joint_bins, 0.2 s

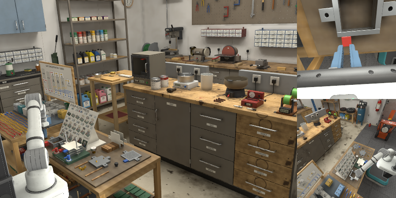R joints -63 50 71 0 59 63, 367 593 105, 0 0 -100, 0 -100 0, 13. Torso joints 418. Base. Camera -426 -1359 954, 68 68 -29, 70 -72 -5

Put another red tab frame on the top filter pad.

128 128 128 128 128 128 29 128 128 128 128
